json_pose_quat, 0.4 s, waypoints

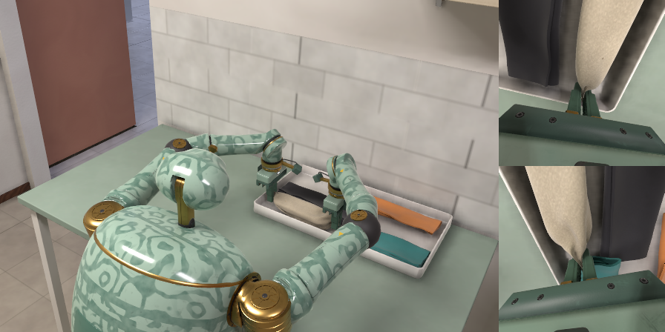R 704 -136 35, 7 0 -100, 100 1 7, 5. L 706 103 38, 8 1 -100, -100 -1 -8, 5. Base. Camera -497 -639 972, 71 49 -50, 58 -81 2
{"right": {"position": [0.704, -0.136, 0.035], "rotation": [0.023, 0.704, 0.710, 0.024], "gripper": 0.005}, "left": {"position": [0.706, 0.103, 0.038], "rotation": [0.030, -0.711, 0.702, -0.027], "gripper": 0.005}, "base": [0.000, 0.000, 0.000]}

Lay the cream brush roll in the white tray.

{"right": {"position": [0.704, -0.137, 0.023], "rotation": [0.020, 0.704, 0.710, 0.023], "gripper": 0.003}, "left": {"position": [0.706, 0.103, 0.026], "rotation": [0.028, -0.711, 0.702, -0.023], "gripper": 0.003}}
